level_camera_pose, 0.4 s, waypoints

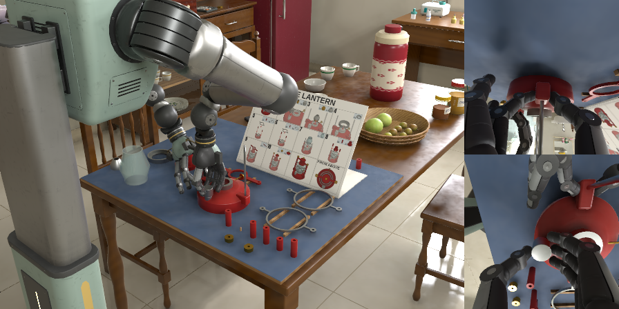R -94 776 1349, 0 100 0, 62 0 79, 27, tips 0 -23 145, 23 18 146, 0 22 147, -23 19 146. L -119 803 1461, 48 77 -42, 66 0 75, 15, tips 0 18 144, 23 -78 145, 0 -14 145, -23 -78 145. Base. Camera 863, -1 44 90, 100 3 0
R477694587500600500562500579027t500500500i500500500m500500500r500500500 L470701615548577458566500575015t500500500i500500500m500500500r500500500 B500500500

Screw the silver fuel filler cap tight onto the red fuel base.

R477694587500600501561500579029t500499500i500501500m500501500 L470701615548577458566500575000t500472486m500540473 B501500500
